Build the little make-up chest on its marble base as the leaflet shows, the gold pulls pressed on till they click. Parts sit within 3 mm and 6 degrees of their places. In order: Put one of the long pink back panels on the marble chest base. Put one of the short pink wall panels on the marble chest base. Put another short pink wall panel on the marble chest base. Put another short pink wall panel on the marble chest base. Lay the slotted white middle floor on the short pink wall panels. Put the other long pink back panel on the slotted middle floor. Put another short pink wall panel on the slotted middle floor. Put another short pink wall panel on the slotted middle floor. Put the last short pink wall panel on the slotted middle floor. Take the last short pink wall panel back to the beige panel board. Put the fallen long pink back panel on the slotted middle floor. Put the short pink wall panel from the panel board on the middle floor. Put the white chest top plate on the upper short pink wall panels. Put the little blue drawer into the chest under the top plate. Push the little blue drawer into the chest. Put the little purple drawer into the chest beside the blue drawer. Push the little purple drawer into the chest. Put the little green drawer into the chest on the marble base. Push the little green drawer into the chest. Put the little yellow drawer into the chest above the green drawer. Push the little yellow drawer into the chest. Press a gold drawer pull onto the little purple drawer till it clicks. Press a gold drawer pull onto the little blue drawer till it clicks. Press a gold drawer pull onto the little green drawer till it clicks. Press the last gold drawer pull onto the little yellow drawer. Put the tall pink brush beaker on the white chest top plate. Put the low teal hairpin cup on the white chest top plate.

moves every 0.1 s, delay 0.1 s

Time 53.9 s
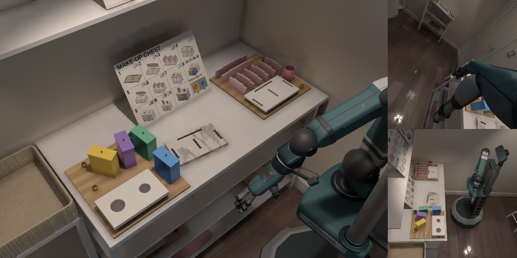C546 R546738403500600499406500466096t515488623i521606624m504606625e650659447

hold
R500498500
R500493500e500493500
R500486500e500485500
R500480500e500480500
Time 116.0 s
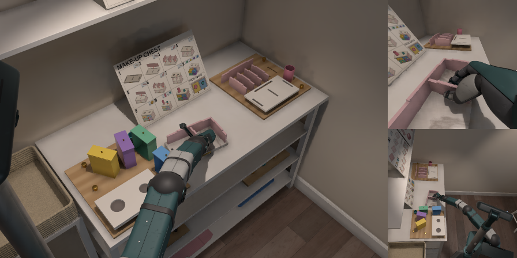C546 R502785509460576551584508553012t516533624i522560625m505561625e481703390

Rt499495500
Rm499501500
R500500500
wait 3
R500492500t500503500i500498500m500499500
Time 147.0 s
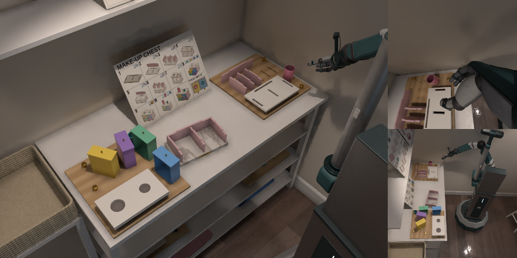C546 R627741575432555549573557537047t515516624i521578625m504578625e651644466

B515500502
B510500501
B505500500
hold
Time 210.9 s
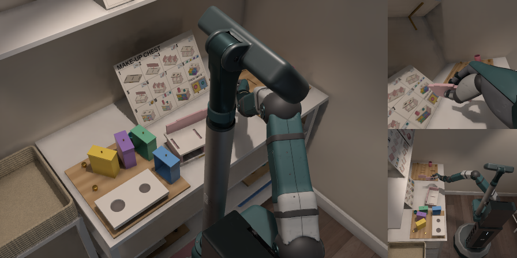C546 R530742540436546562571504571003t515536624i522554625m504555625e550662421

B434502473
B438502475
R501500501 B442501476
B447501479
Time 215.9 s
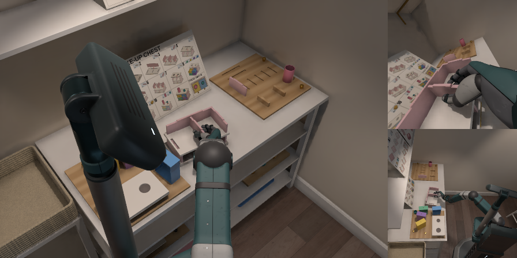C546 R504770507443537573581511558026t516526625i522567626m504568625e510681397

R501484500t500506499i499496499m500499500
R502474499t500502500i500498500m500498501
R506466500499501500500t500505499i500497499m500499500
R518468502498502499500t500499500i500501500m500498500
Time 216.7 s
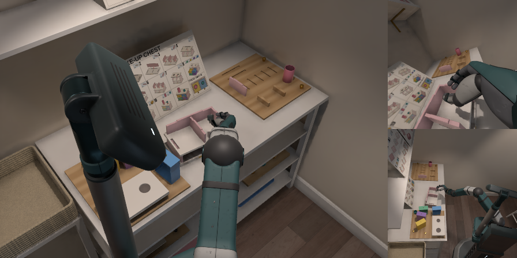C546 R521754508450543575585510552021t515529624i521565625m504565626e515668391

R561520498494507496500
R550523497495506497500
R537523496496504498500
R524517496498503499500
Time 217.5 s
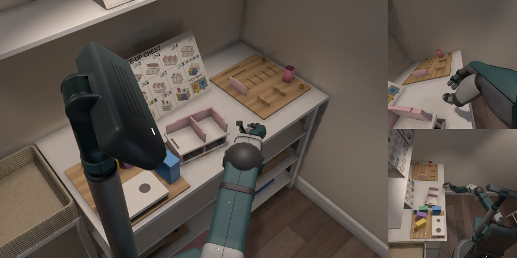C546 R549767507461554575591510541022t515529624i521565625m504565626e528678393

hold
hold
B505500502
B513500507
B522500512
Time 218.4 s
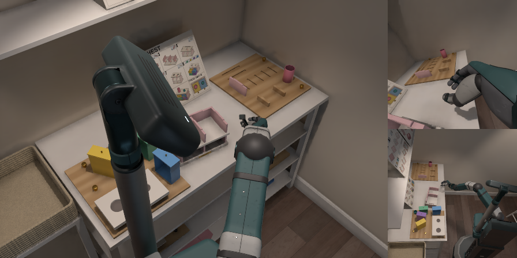C546 R551767517456554572588510546022t515529624i521565625m504565626e536678401

R500500501 B558502530
B562502533
R499500500500500500500 B566502533
R501501500 B568502534
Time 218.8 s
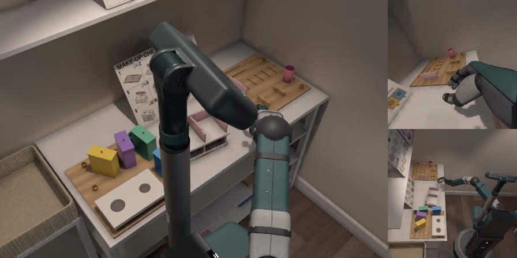C546 R555767535450554568583510554022t515529624i521565625m504565626e549678417

B569502536
B568502536
B566502535
B563502533
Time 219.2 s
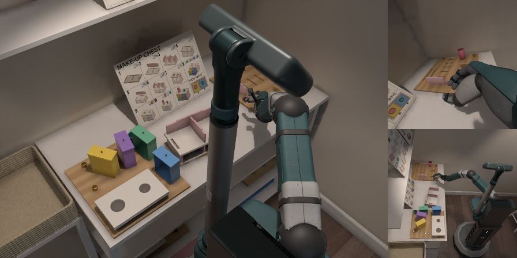C546 R556767555442554562577510563022t515529624i521565625m504565626e563678437

B560502531
B555502529
B549502525
B542501521
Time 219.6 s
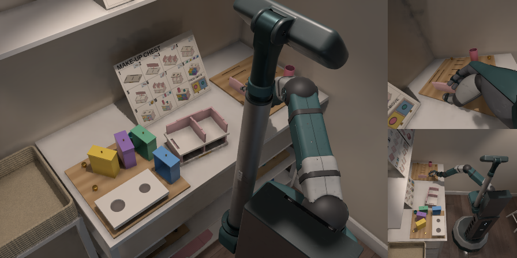C546 R555767572437554556570510571022t515529624i521565625m504565626e574678456

B534501516
R501499499 B526501513
B517501508
B508500503
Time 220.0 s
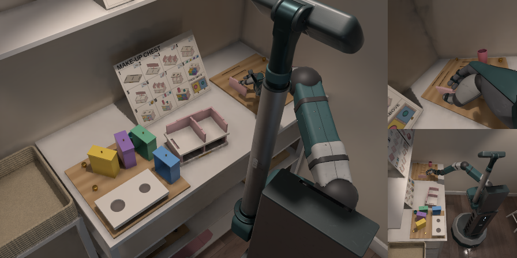C546 R554767582434554553567510574022t515529624i521565625m504565626e579678468

hold
hold
hold
hold
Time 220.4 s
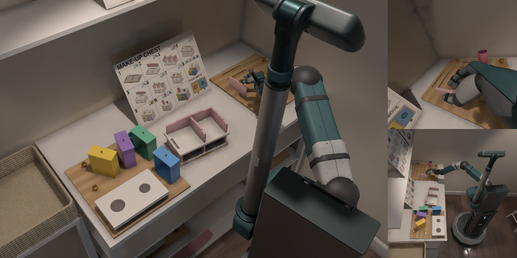C546 R555767582434554553567510574022t515529624i521565625m504565626e580677470

hold
R498504507 B500500500
R497509515
R495514523
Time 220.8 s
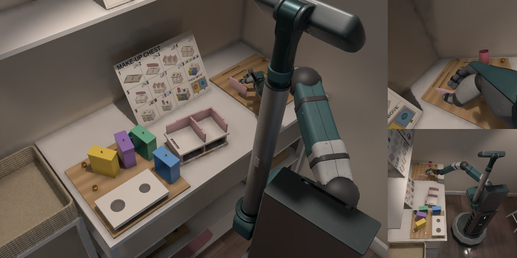C546 R554768585434554553567510574022t515529624i521565625m504565626e580679470

R494515527
R496512522
R499508514
R501503507
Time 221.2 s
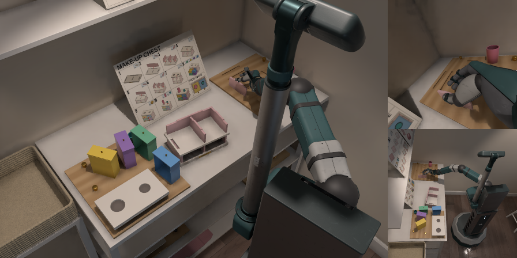C546 R551774595434554552566510574022t515529624i521565625m504565626e579692474

R501501502
hold
hold
R500500500500500499500
R500501500
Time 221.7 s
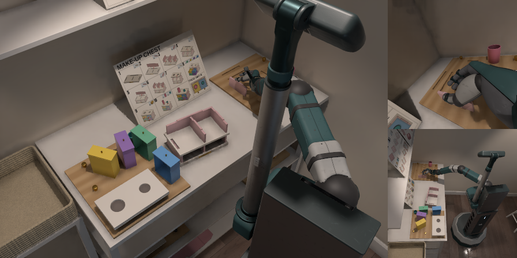C546 R552774596434554552566510574022t515529624i521565625m504565626e579695474

R501507499
R501514499
R500521500
R500523500
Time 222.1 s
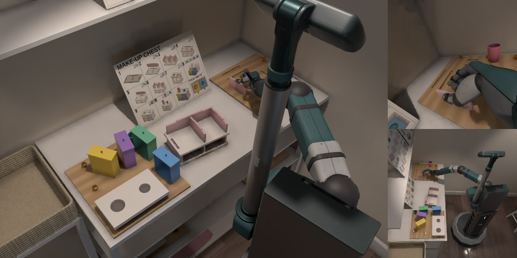C546 R552778595434554552566509574022t515529624i521565625m504565626e579698475

R500520500
R501514500
R501507500
hold
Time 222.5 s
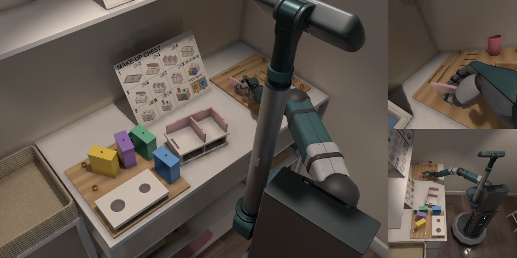C546 R552786596434554552566509574022t515529624i521565625m504565626e579705476

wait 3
Rt500504500i500496500m500494500
hold
Ri500495500m500494499
Rt500504500i500495500m500494499
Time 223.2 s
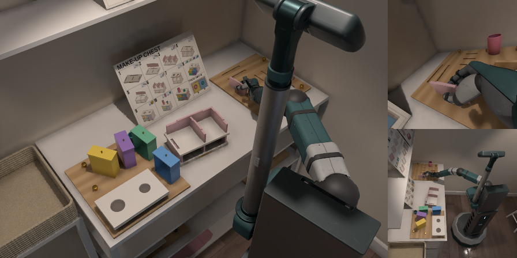C546 R552787596434554552566509574016t516531624i521562625m504561626e579706476

Ri500495500m500495500
Rt499503500i500495500m500496500
Rt499504500i500495500m500501500
Rt500499500i500495500
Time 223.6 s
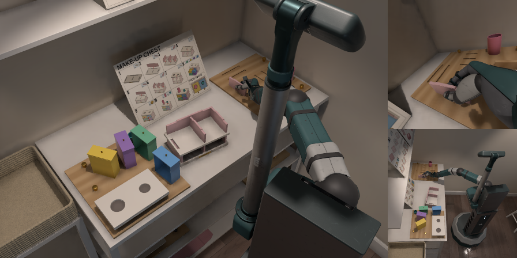C546 R552787596434554552566509574007t516534624i521557625m504556626e579706476

Rt500501500i500499500m500499500
Rt501507498i500496498m500496499
Rt501515495i500493496m500494498
Rt501517494i499491496m500494498
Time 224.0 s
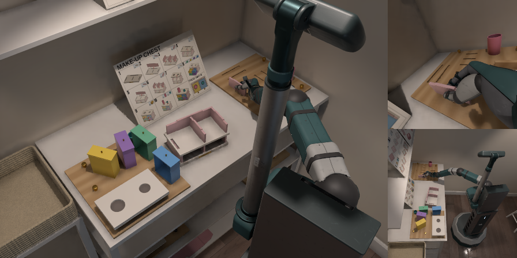C546 R552787596434554552566509574006t515534625i521555626m504556625e579706476

Ri499491496
Ri499490496
Rm500494497
hold
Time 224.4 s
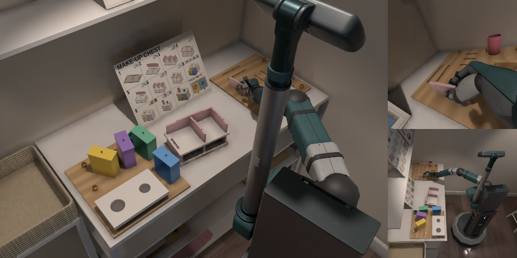C546 R552787596434554552566509574003t515536624i521554625m504555625e579706476

hold
R500493499
R500484499
R500473500
R498465499
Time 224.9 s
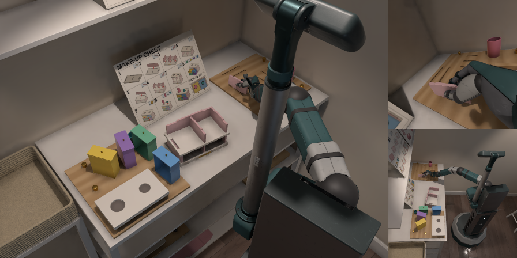C546 R552782596434554552566509574003t515536624i521554625m503555625e579703475

R488461494500498500500
R474459488501496499500
R457459478501493499500
R443460470501490498500
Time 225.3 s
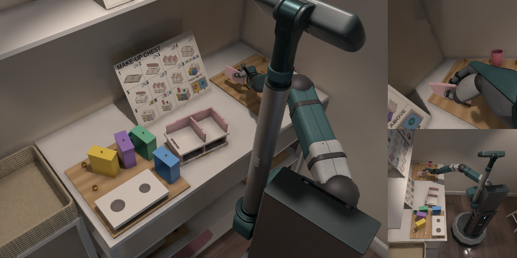C546 R545765592432554550563508577003t515537624i521554625m503555625e577688473

R439461465501489498500
R442464464501490499500
R451469468501491499500
R462475474501493499500
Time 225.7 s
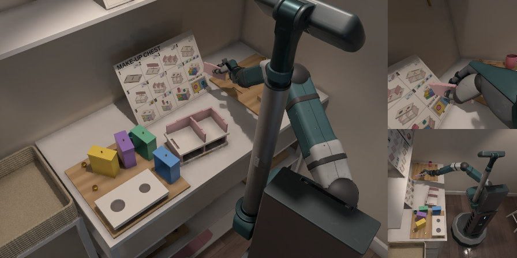C546 R520749577426554540551505586003t515537624i521554625m503555625e569671464

R473484481501495500500
R484491488500497500500
R491495495
hold
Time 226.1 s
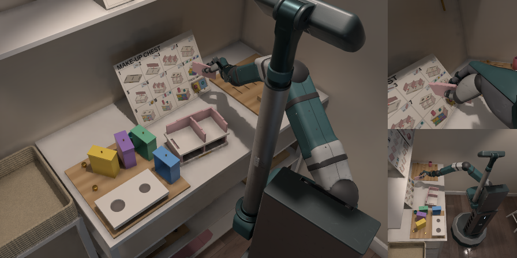C546 R510742570424555536545504589003t515537624i521554625m503555625e565664458

R499500499
hold
hold
B496500498
B490500495
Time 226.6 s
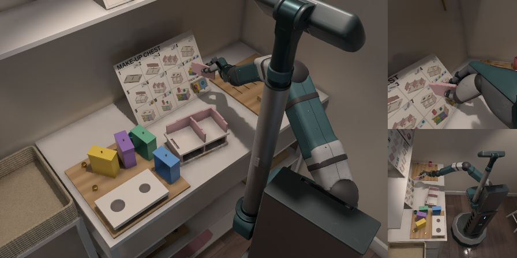C546 R510742569424555536545504589003t515537624i521554625m503555625e565663458

B483500492
B476500489
B469500486
B462501482
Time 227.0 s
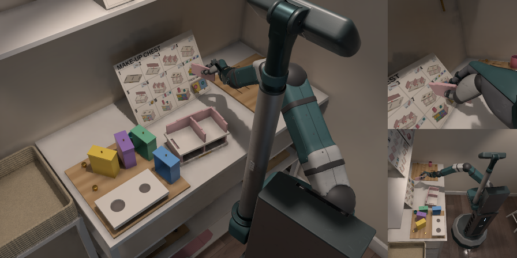C546 R510742566425555538547504588003t515537624i521554625m503555625e562663453

B456501479
R501499500 B451501478
B446501476
B441501473
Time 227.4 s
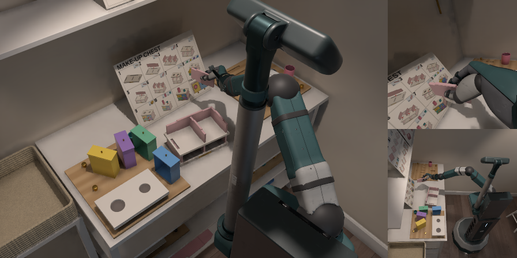C546 R509742556428555542553504585003t515537624i521554625m503555625e554663440

B438502471
B435502469
B432502470
B430502469
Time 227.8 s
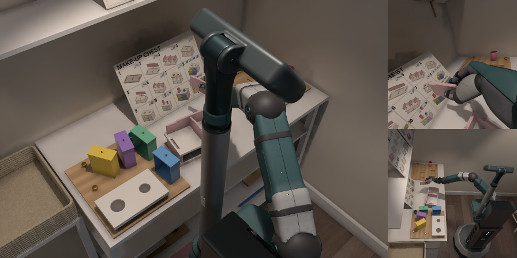C546 R507742542432555549560504580003t515537624i521554625m503555625e541663422

B429502468
R501500500 B429502467
B430502467
B431502468
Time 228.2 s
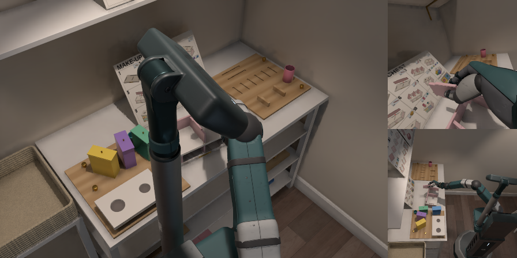C546 R501742525437555555568504574003t515537624i521554625m503555625e524663403

Rt500514495m501494497 B432502469
B435502470
B438502472
B442502474
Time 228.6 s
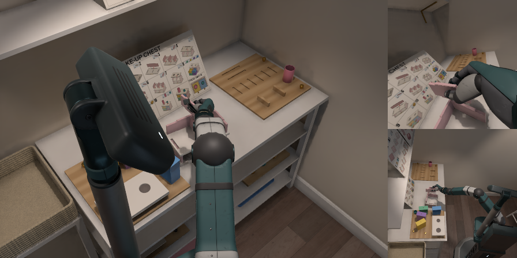C546 R496742510443555561575504567003t515537624i521554625m504555625e507663386

B447501477
B453501480
B458501480
B464501483
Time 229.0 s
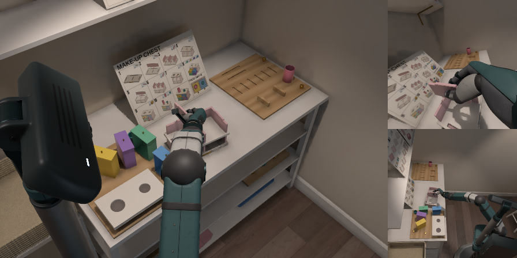C546 R489742499447555565579504561003t515537624i521554625m504555625e491663375

R500500500 B470501487
R499500500 B478501491
B484500494
B491500497
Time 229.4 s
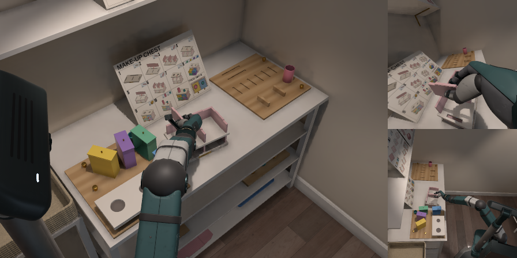C546 R486742493450555567582504557003t515537624i521554625m504555625e482663368

hold
hold
hold
hold
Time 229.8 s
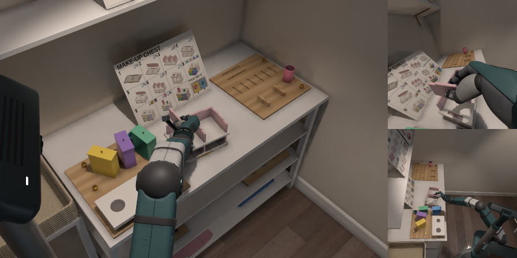C546 R485742492450555567582504557003t515537624i521554625m504555625e480663367

hold
R500506499 B500500500
R499515499
R497528499
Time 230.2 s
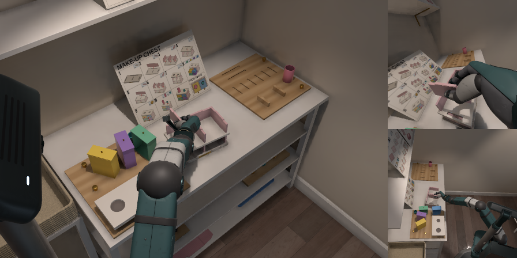C546 R485743492450555568582504557003t515537624i521554625m504555625e480664368

R496536499499499500500
R495537502
R495531504
R497522504
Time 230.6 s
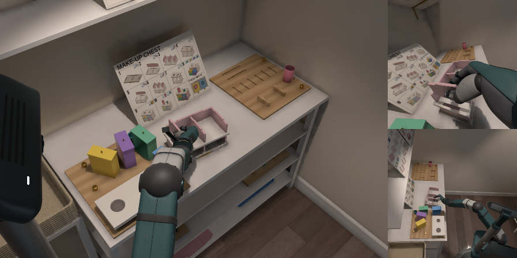C546 R483757492450555566582505558003t515537624i521554625m504555625e480672372

R498512503
R499505501
hold
R500500500500500500500
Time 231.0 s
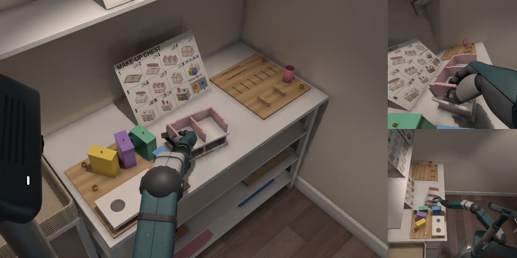C546 R482764493449555566581505558003t515537624i521554625m504555625e480678375

hold
hold
R500503501501500501500
R499507502
R498509503501500501500
